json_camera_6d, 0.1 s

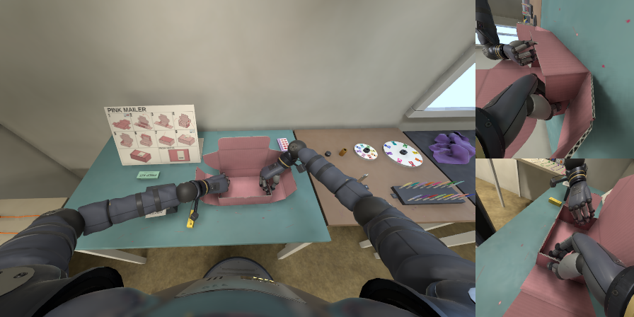R 137 143 713, 2 87 50, -100 5 -4, 0, tips 18 38 124, 26 49 124, 5 50 125, -14 51 122, -27 49 109. L -77 117 751, 0 -8 100, -100 1 0, 0, tips 15 -39 124, 21 -51 126, 4 -51 124, -12 -49 121, -27 -48 109. Base. Head 2 52. Camera 1499, 0 -62 -79
{"right": {"position": [0.137, 0.143, 0.713], "rotation": [0.058, 0.497, -0.866, -0.998, 0.046, -0.041], "gripper": 0.000, "thumb": [0.018, 0.038, 0.124], "index": [0.026, 0.049, 0.124], "middle": [0.005, 0.050, 0.125], "ring": [-0.014, 0.051, 0.122], "little": [-0.027, 0.049, 0.109]}, "left": {"position": [-0.077, 0.117, 0.751], "rotation": [0.014, 0.997, 0.078, -1.000, 0.014, 0.000], "gripper": 0.000, "thumb": [0.015, -0.039, 0.124], "index": [0.021, -0.051, 0.126], "middle": [0.004, -0.051, 0.124], "ring": [-0.012, -0.049, 0.121], "little": [-0.027, -0.048, 0.109]}, "base": [0.000, 0.000, 0.000], "head": [0.034, 0.906]}

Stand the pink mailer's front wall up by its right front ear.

{"right": {"position": [0.139, 0.150, 0.723], "rotation": [0.051, 0.501, -0.864, -0.998, 0.046, -0.033], "gripper": 0.000, "thumb": [0.019, 0.068, 0.110], "index": [0.019, 0.036, 0.118], "middle": [0.005, 0.042, 0.120], "ring": [-0.012, 0.045, 0.120], "little": [-0.027, 0.049, 0.109]}, "left": {"position": [-0.079, 0.122, 0.761], "rotation": [0.020, 0.983, 0.182, -1.000, 0.023, -0.016], "gripper": 0.000, "thumb": [0.021, -0.066, 0.112], "index": [0.019, -0.027, 0.113], "middle": [0.005, -0.050, 0.124], "ring": [-0.012, -0.047, 0.120], "little": [-0.026, -0.047, 0.108]}, "base": [0.000, 0.000, 0.000], "head": [0.032, 0.906]}
